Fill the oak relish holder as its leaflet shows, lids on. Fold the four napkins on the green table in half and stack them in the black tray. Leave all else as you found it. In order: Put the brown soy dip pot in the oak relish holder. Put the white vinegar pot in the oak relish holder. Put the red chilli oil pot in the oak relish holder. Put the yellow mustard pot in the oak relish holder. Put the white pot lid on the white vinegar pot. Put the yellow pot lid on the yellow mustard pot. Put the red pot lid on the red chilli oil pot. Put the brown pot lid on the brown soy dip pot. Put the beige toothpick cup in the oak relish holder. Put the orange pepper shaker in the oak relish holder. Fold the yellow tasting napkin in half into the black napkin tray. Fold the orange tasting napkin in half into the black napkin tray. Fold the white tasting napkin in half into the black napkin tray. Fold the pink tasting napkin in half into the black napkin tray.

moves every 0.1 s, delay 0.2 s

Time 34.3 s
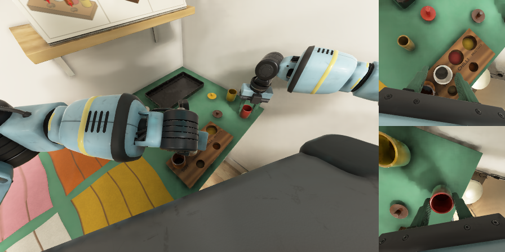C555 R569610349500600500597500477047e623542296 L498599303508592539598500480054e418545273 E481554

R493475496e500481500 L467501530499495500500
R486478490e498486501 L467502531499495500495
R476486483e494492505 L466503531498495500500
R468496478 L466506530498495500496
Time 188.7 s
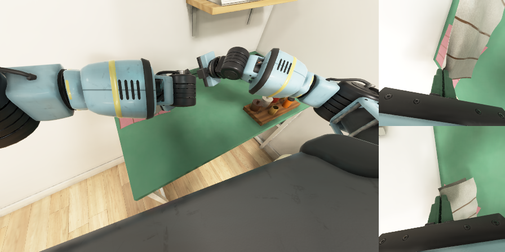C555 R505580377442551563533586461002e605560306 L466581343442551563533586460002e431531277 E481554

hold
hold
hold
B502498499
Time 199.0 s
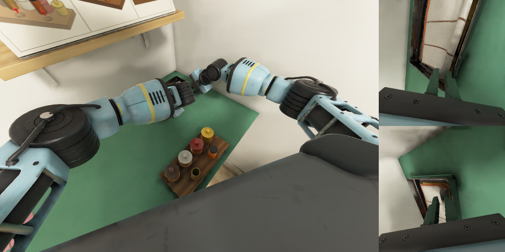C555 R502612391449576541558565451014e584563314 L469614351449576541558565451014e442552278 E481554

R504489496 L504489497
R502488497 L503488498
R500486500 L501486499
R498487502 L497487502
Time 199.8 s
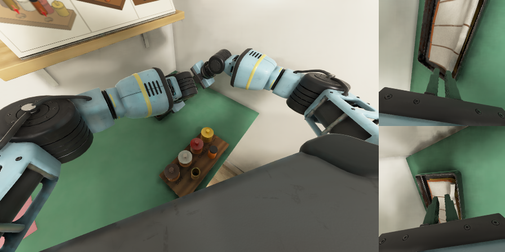C555 R503603391449576541558565451014e586558314 L469604350449576541558565451014e440547278 E481554

hold
L500500500499500499500
L500501501498501497504
L500502501497501495500
L500502501497500494500e494497499
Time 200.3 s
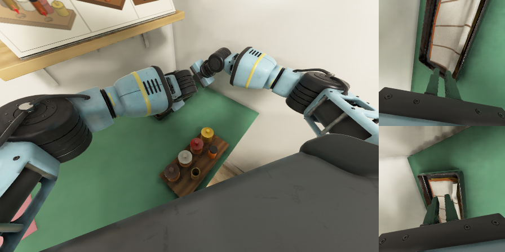C555 R503603390449576541558565451014e586558314 L469605351451577540559563449018e440547278 E481554

L501502501497500493500
L501502501496501493505
L500502501496501493500
L500502501496500493503
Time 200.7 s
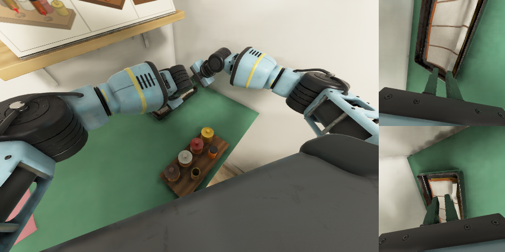C555 R503603390449576541558565451014e586558314 L470605351459584536564554446023e437547278 E481554

L501503501496500493500
L501503501496501493503
L501502501496501493500
L500502501497500493500
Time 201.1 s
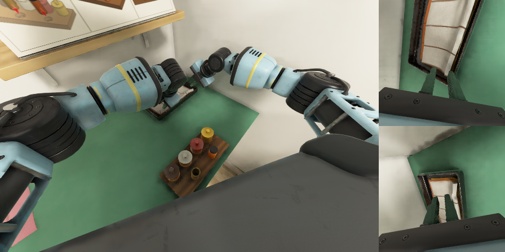C555 R503603390449576541558565451014e586558314 L470606351468589531569545443029e436548278 E481554

L500503501497500493500
L501503501496501493500
L502505501496501493500
L502506501496501493500
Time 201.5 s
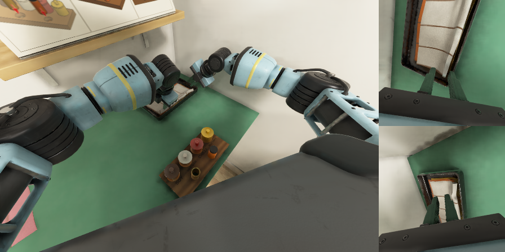C555 R503603390449576541558565451014e586558314 L470607352478594526573534440029e434549277 E481554

L502506501496501493500
L502506501497500493500
L502510501497500494500
L501513500497501496500
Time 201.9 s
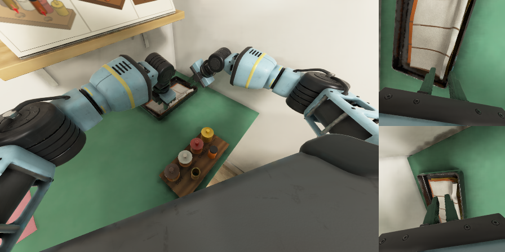C555 R503603390449576541558565451014e586558314 L471610352488597521575522438029e434551277 E481554

L501510500498501498500
L500506501499500499500
L499503501
L497501502
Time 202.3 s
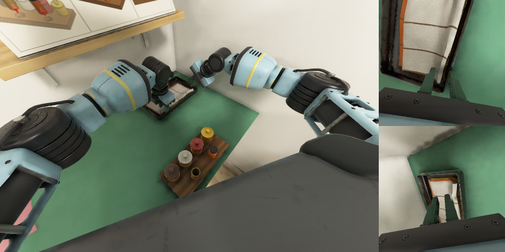C555 R503603390449576541558565451014e586558314 L471615352494598517575516436029e436554277 E481554

L495500503
L494501504
L494501505
L494501505
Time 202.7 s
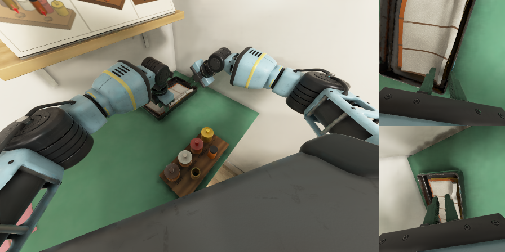C555 R503603390449576541558565451014e586558314 L470615353494598517576515436029e436554277 E481554

L495501505
L494501506
L496501504
L496501504
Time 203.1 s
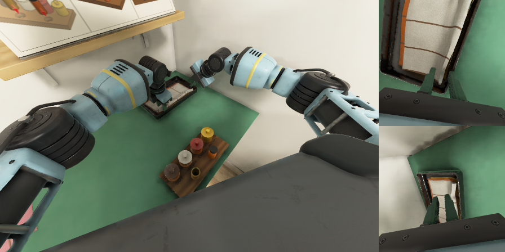C555 R503603390449576541558565451014e586558314 L468615355494598516576515436029e438554277 E481554

L497501503
L497501502
hold
hold
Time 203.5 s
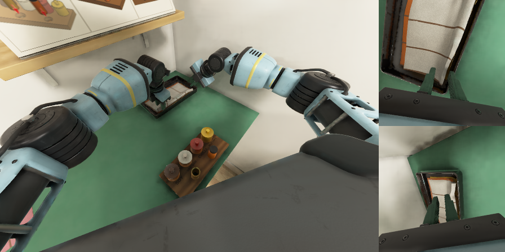C555 R503603390449576541558565451014e586558314 L466614357494598516576515436029e439553277 E481554

hold
hold
hold
L501500500
L503500499
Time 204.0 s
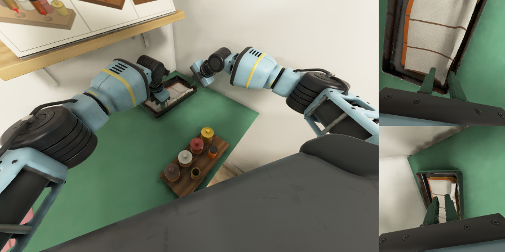C555 R503603390449576541558565451014e586558314 L466615357494598517576516436029e439554277 E481554

L504500497
L505500495
L506501495
L505501495
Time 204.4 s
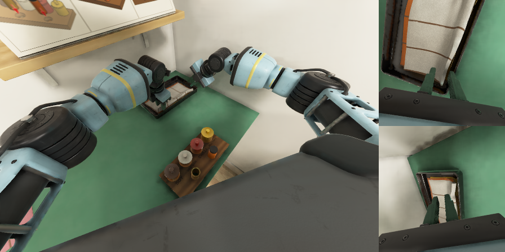C555 R503603390449576541558565451014e586558314 L468615356494598517576516436029e438554277 E481554

L505500496
L504500497
hold
hold
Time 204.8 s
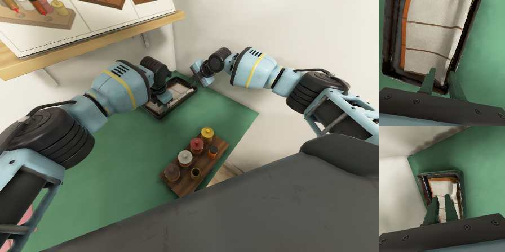C555 R503603390449576541558565451014e586558314 L470615354494598517575516436028e437554277 E481554

hold
L501499499
L500497500
L499497501
L498498502
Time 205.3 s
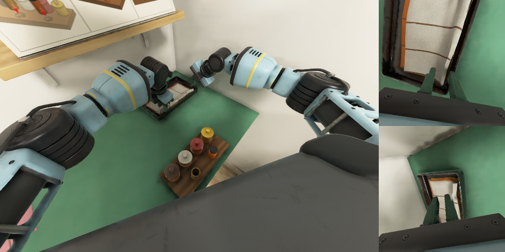C555 R503603390449576541558565451014e586558314 L470614354494598517575516436029e436554277 E481554

L497500502
L496501503
L497504503
L498505502
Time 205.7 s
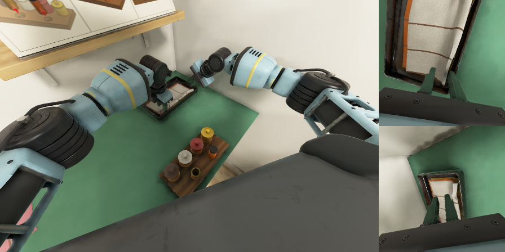C555 R503603390449576541558565451014e586558314 L468614355494598517576516436029e437554277 E481554

L497505502
L496504503
L497502503
L496500503
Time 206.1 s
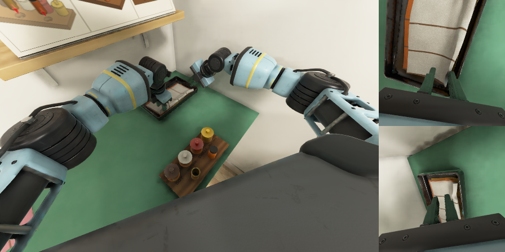C555 R503603390449576541558565451014e586558314 L467616356494598517576516436029e438555277 E481554

L496500503
L497500503
L497500503
hold
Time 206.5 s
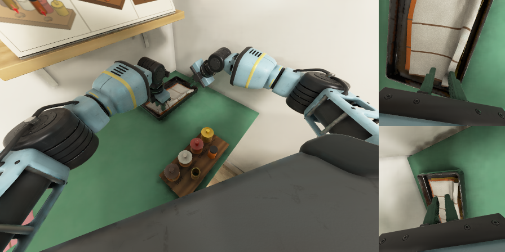C555 R503603390449576541558565451014e586558314 L466616357494598517576516436029e439554277 E481554

L499500501
hold
hold
hold
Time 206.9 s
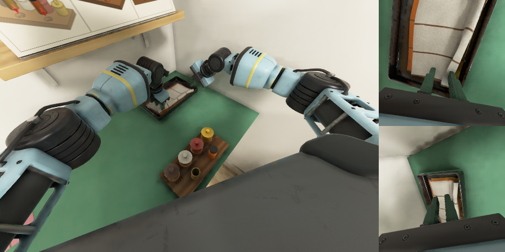C555 R503603390449576541558565451014e586558314 L465616358494598517576516436029e440554277 E481554

R498501500 L500497500
R496501501499500499495 L501493499501500501500
R494502501499501498500 L501489499501500503500
R492502501499501497500 L500487499501499504495e498488501
R490502502498500497500 L500487500502499505500e497488500
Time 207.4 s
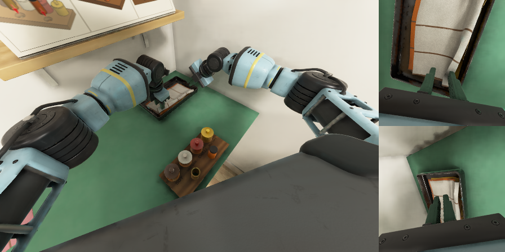C555 R501604391451577541559563449008e584558315 L465613357491598518575519437029e439553277 E481554

R489502503498500497497 L498490502503500506493e499494500
R489503502498501496500 L497493503504500506500
R490503503498501496500 L498495504504499506493
R490503503497500496500 L497496504504499507500
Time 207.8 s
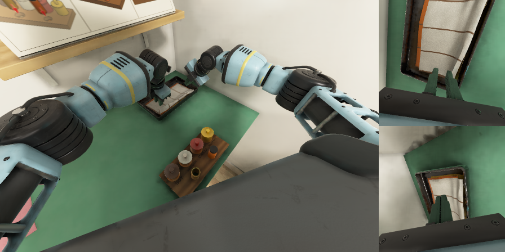C555 R496605392456581538561558447000e577557316 L465608358482596523573528438011e438549278 E481554

R491504503497500496500 L497498504504500507496
R491504503497500497500 L496501504503500507500
R492505503497500497500 L495504505503500507497
R493505503498500497500 L495506505503500507500
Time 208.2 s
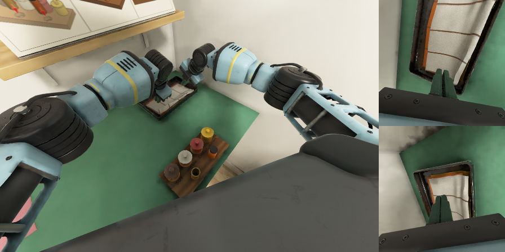C555 R492606393460585534564553445000e567556317 L463608360473592527571538440004e440549278 E481554

R494506502498500497500 L495506505502499506500
R496505501 L497505504501499504500
R498503500499501499500 L498503502501500502500
R500502500
